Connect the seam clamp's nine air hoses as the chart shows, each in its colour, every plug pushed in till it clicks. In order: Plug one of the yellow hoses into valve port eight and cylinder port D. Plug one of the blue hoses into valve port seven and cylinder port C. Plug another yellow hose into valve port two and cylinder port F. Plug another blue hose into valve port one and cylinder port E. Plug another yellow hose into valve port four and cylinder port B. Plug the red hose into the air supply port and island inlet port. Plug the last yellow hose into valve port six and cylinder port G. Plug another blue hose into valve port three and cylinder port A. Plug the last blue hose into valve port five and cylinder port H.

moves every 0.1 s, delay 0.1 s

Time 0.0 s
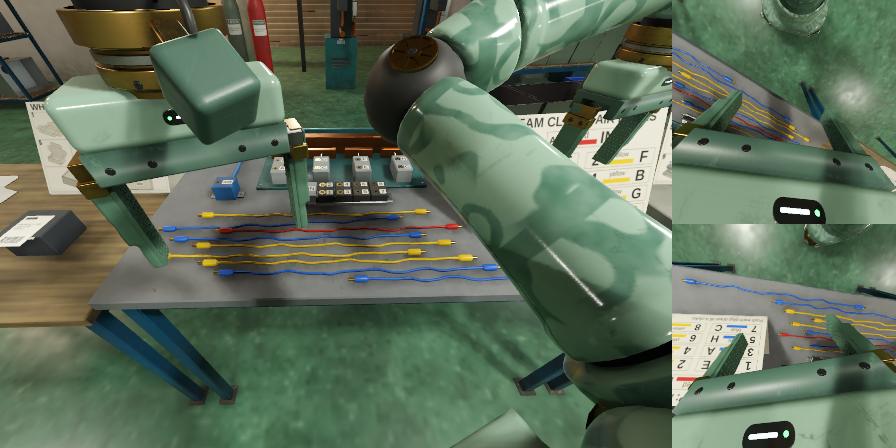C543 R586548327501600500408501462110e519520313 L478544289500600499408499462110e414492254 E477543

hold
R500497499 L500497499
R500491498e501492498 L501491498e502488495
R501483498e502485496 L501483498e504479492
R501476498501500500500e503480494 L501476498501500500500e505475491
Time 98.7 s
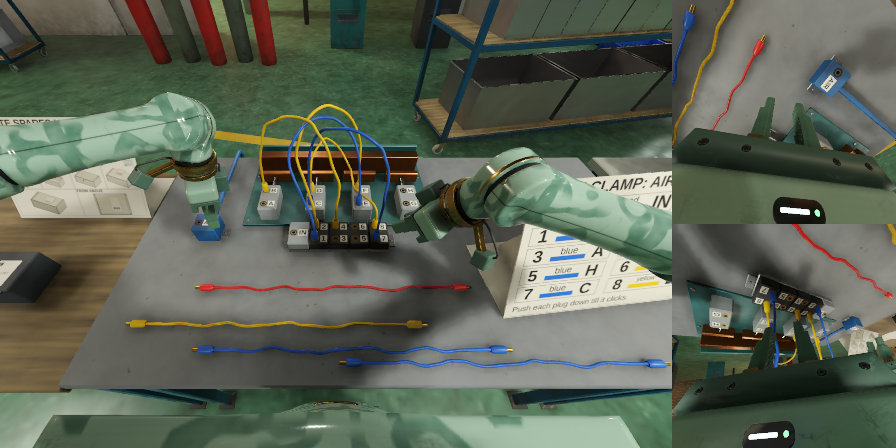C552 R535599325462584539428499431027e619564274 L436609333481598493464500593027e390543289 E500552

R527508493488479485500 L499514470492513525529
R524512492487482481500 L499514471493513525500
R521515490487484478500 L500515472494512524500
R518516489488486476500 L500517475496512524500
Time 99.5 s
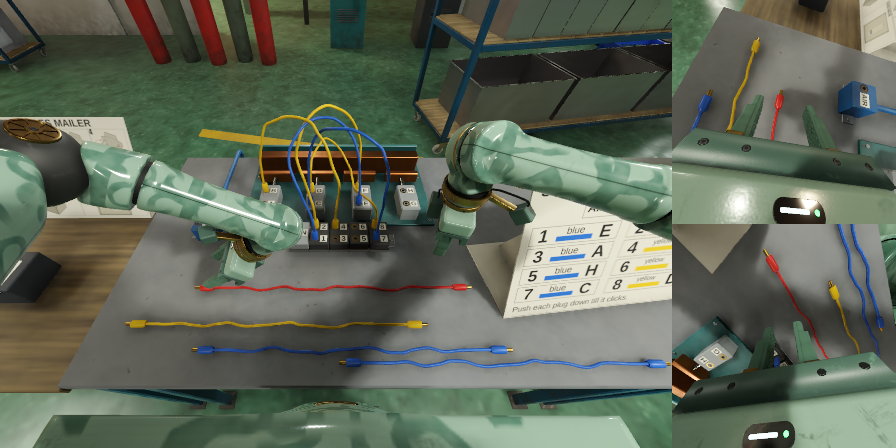C552 R553608318505600497467499406027e614554285 L435624313423564497497501600056e418545304 E500552

R514515492493489472529 L499515499500503505500
R514515493495489472500 L500507499
R514516493496489472500
R513518494497490472500e461500520
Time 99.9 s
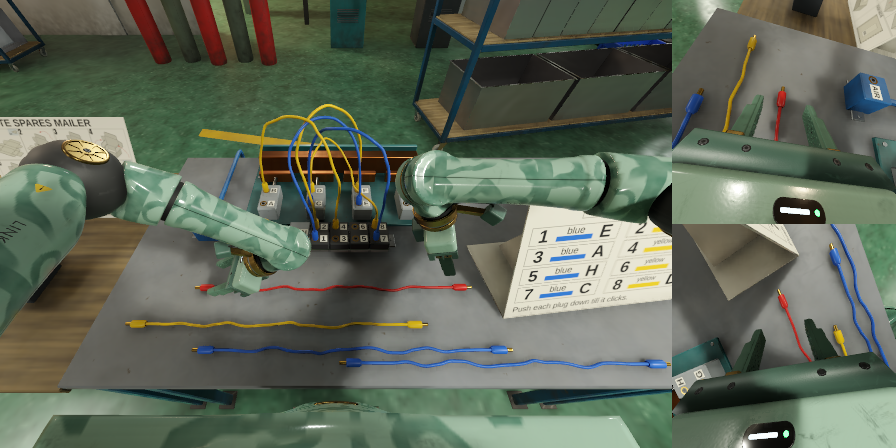C552 R560616314549587491484499401056e601550295 L434631312418557501501501600056e425552305 E500552

R511520495498490473500
R507526496499491477500e458509514
R504528498500493483500e465515508
R502524499500496490500e477516503
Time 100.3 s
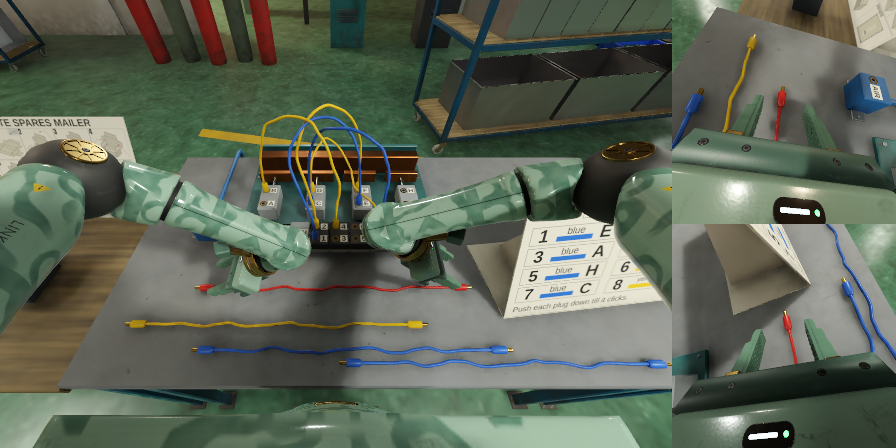C552 R565626312577563497497499400056e584551302 L434631312418557501502501600056e425551305 E500552

R501515500500497495500
R501507500
hold
hold
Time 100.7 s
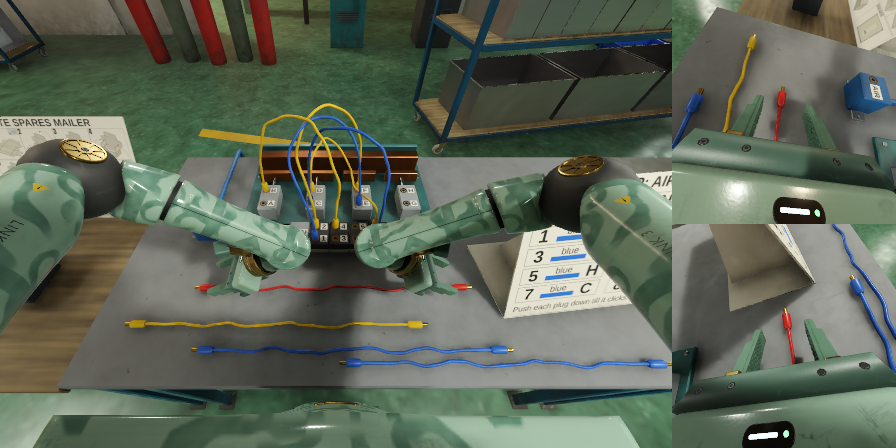C552 R565631312582557500500499400056e577556303 L434631312418557501502501600056e425551305 E500552

R500500499500500500473 L499500500500500500473
R505503499 L495503500
R510505498501500500500 L489507500
R516508498 L485510499
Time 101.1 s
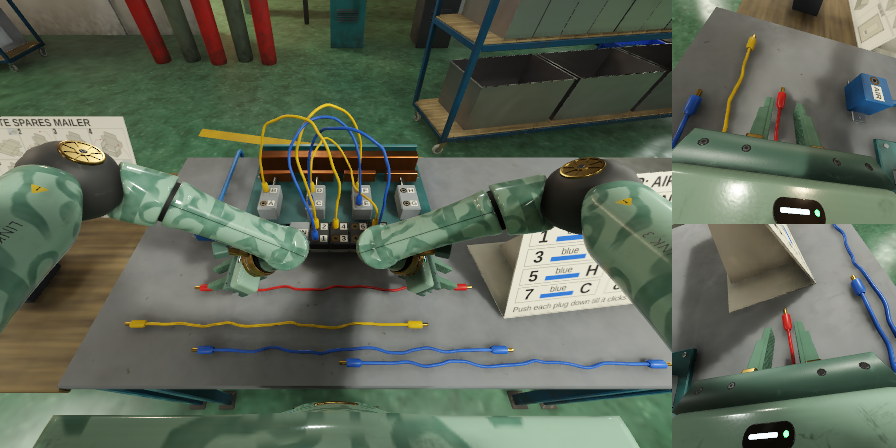C552 R567632312582557500500499400029e578557303 L433632312418557501502501600029e424552305 E500552

R518510498 L483511498501500500500
R516512498500501500500 L484513499
R513513498 L487515500
R509513499 L491514500
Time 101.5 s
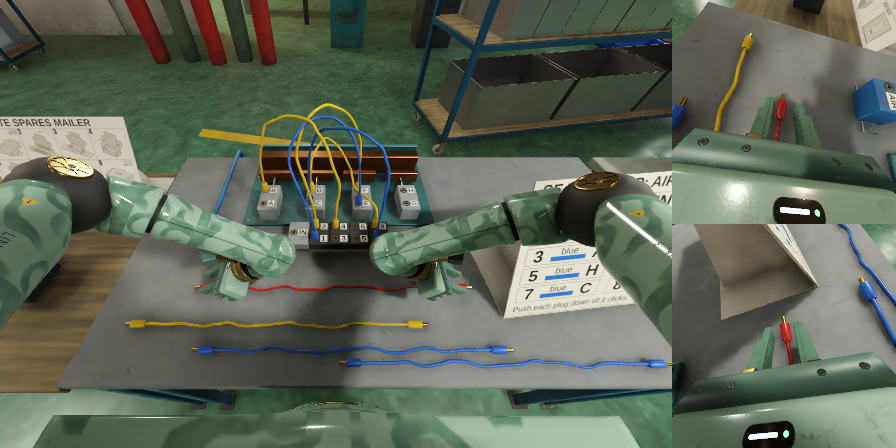C552 R573637311582558499500500400029e584560300 L426637312418557501501500600029e419556302 E500552

R504512500e504513494 L496512499
R501508500 L499508499
R501505499 L500505500
L500502500
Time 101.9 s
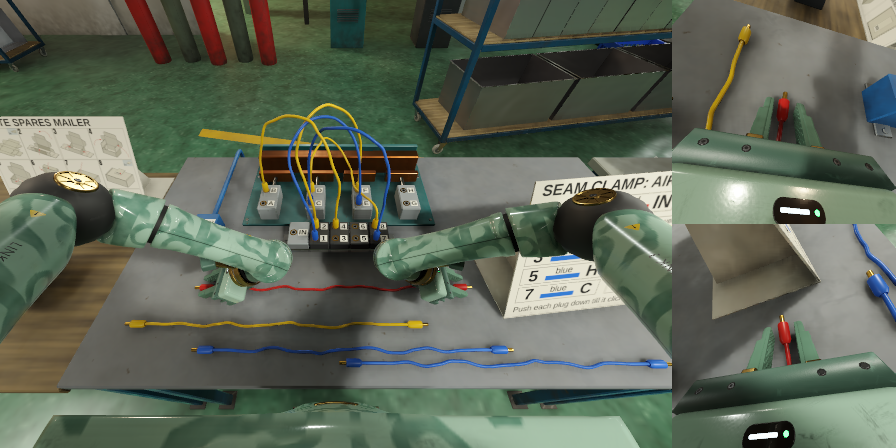C552 R575641311582557499499500400029e585565298 L424642312418557501502500600029e418560301 E500552

hold
hold
R501502500501500500471 L500501500500499499471
hold
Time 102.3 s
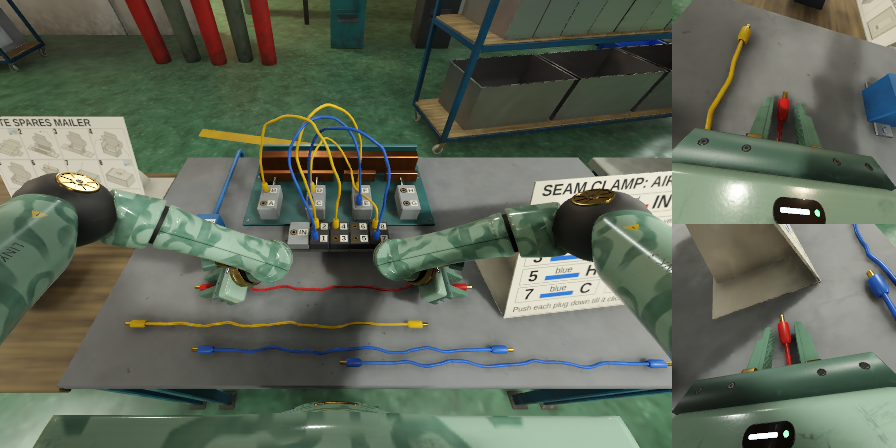C552 R575641312582557500500500400029e585565298 L424642312418557501502501600028e418560301 E500552

hold
R501502501500500501500
R500497501 L500497501
R499489501 L501489501
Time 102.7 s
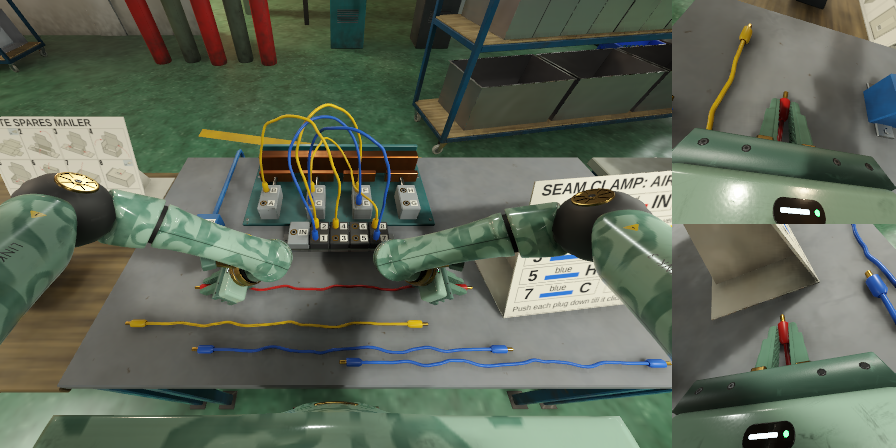C552 R575641311582557499499500400014e585565298 L424642312418557500501501600014e418560301 E500552

R497473501 L502474500e495480503
R495455499 L504457499e496466506
R488446500500502505500 L508449500500499495500e490457504
R479447503500506514500 L513450504500498486500e476459496
